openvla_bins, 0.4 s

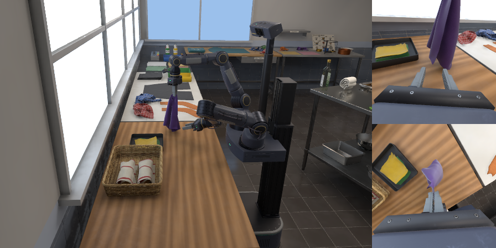R -74 -196 2036, -2 92 39, 49 -33 80, 2. L -2 19 2068, -86 19 47, 38 -35 85, 43. Base. Camera 905, 2 -92 -39

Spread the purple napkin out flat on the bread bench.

128 128 128 128 128 128 10 107 124 134 128 117 123 92 128 128 128
